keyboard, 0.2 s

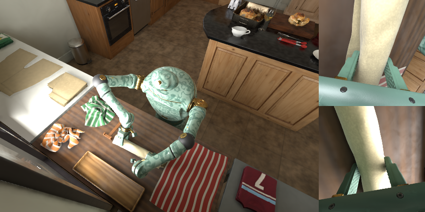R -223 1085 469, -18 93 -33, -46 -38 -81, 47. L -21 1088 353, 31 78 54, 38 -62 69, 47. Base. Camera 1920, 1 81 58, 100 -2 0

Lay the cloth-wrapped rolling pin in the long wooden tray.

R> x10 L> d1 x9
